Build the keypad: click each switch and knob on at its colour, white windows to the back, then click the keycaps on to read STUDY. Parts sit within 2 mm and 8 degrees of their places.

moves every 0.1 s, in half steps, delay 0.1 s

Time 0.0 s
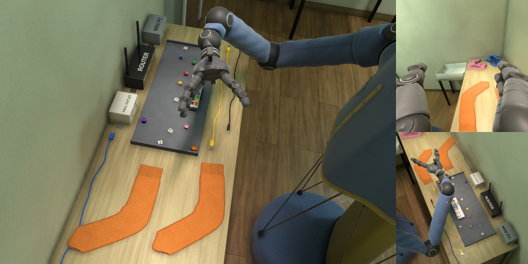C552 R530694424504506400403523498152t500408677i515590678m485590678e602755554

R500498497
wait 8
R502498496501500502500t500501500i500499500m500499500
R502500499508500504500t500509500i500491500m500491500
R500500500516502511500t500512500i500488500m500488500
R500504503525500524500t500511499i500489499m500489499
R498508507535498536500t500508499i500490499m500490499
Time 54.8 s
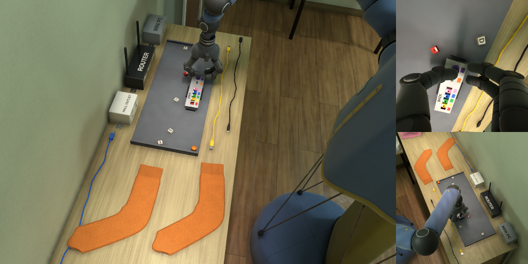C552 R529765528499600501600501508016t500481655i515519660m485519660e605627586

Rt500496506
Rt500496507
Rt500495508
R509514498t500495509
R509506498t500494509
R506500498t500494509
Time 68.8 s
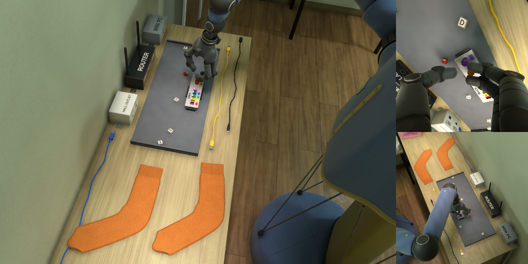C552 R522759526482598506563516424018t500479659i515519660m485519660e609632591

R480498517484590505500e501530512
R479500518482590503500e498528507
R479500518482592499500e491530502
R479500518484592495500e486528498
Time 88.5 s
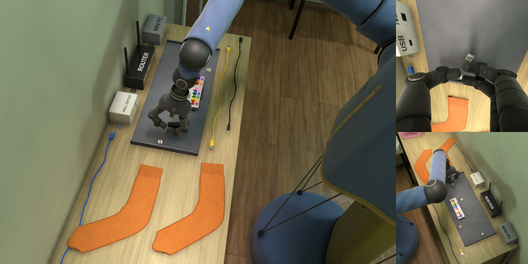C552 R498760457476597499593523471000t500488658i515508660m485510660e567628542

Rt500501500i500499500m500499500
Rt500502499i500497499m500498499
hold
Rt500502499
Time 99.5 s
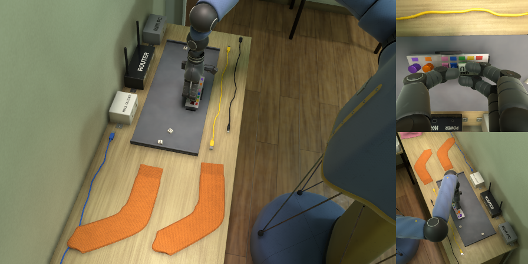C552 R519765502500600500475500403002t500484658i515515660m485502655e588640575

R502524499t500514492m500499500
R500522497500502500500
hold
hold
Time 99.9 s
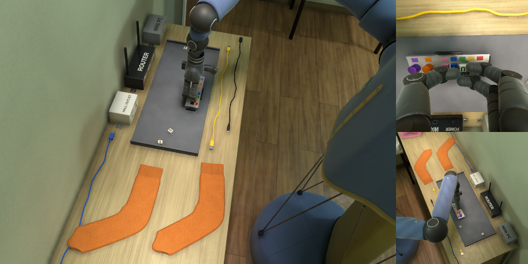C552 R519765502500600499475500403001t500485657i515517659m485500654e588641576

R501514494t500507497i500491498e495506496
R501506494t500500501i500499500e496498495
R501498494t500498500i500501500m500502500
R501492494t500497500i500503500m500503500
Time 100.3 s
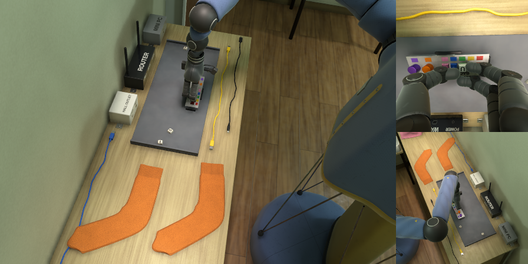C552 R519765502500600500475500403001t500484658i515516659m485500654e587639575

Rt500497499i500505500m500504500
Ri500501500
Rt500499501m500511503
R502496499m500512504
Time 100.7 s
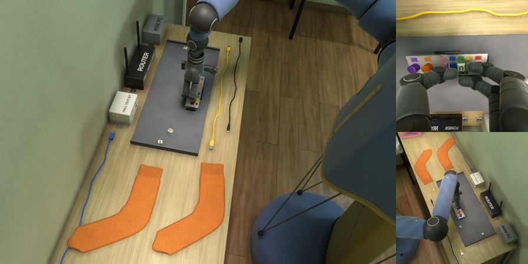C552 R519765502500600500475500403009t500481657i515519659m485506655e587639575

Rm500510504
Ri500499501m500506503
R500494497t500498501i500502501m500505502
R502488499501500502500t500498500m500504501
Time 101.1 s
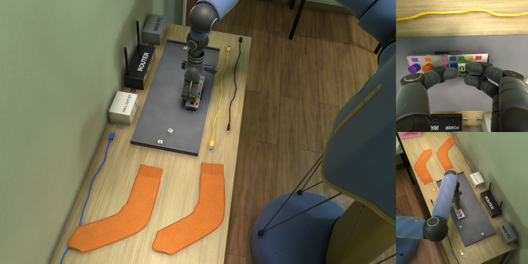C552 R519765502500600500475500403014t500481658i515518660m485516659e588639575

R505478506503506508500
R512464519502514513500t500499500
R522462539502526516500
R534474562500542517500
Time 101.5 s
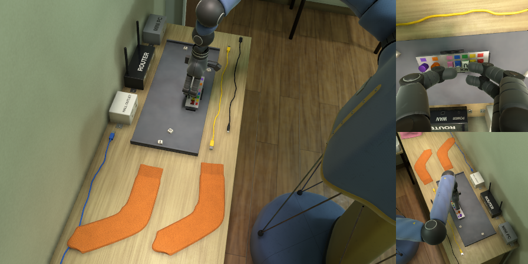C552 R520759505493600502467499405018t500479658i515520660m485519660e592636578

R540488577498554514500e580508567
R542494586496560511500e584510565
R542502589494560505500e580520560
R543514590492560496500e574530555
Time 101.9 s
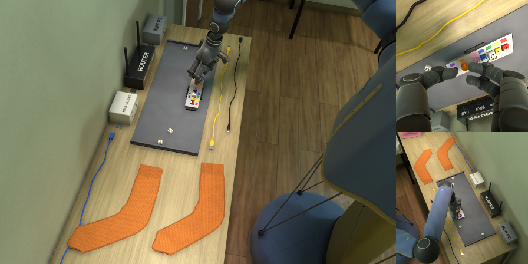C552 R529757523485599504433493426019t500479659i515520660m485519660e609637592

R537526582490556490500e554532539
R530534570492548486500
R523532548494534485500
R514520525496518485500e497502500
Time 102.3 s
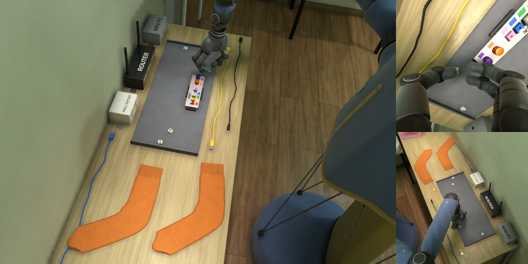C552 R536763540494600501409495459019t500479659i515520660m485519660e621642601

R504508509497508490500e488488491
hold
hold
hold
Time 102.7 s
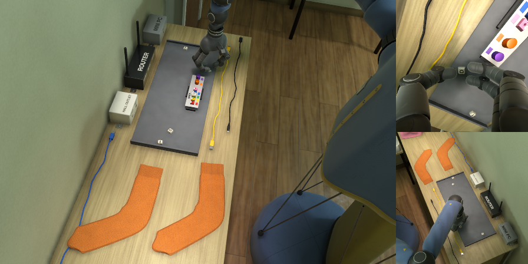C552 R538765542500600499407500464019t500479659i515520660m485519660e621642601

hold
hold
R500504500502498499500
R500510500502494499500
R500516500
